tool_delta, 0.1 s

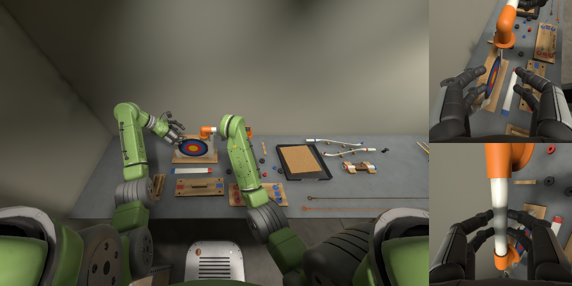R 60 535 509, 0 74 67, 0 67 -74, 18, tips 18 -17 146, 18 17 145, -18 17 145, -18 -17 146. L -169 553 488, 65 73 20, 27 2 -96, 50, tips 18 33 146, 18 -33 147, -18 -33 147, -18 33 146. Base. Head 0 52. Camera 845, 0 78 62, 100 0 0

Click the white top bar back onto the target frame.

R435493507500500500485t500537477i500451462m500451462r500551459 L465523448513502483501t500500500i500500500m500499500r500500500
